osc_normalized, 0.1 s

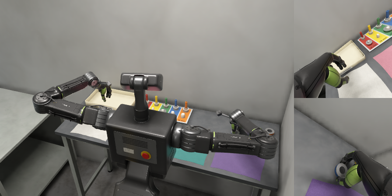R 470 -391 18, -1 0 -100, 99 -17 -1, 41, tips 15 18 124, 24 73 125, 6 74 125, -9 40 58, -21 40 53. L 378 395 161, 0 0 -100, -100 1 0, 29, tips 15 -25 125, 24 -68 125, 6 -69 126, -10 -40 66, -21 -39 60. Base. Camera -885 -416 1172, 76 32 -57, 36 -93 -5

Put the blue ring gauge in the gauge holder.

[0.001, 0.000, 0.055, 0.000, 0.000, 0.000, 0.46, 0.000, 0.000, 0.000, 0.000, 0.000, 0.000, 0.000, 0.000, 0.000, 0.000, 0.000, 0.000, 0.000, 0.000, 0.000, 0.000, 0.000, 0.000, 0.000, 0.000, 0.000, 0.40, 0.000, 0.000, 0.000, 0.000, 0.000, 0.000, 0.000, 0.000, 0.000, 0.000, 0.000, 0.000, 0.000, 0.000, 0.000, 0.000, 0.000, 0.000]
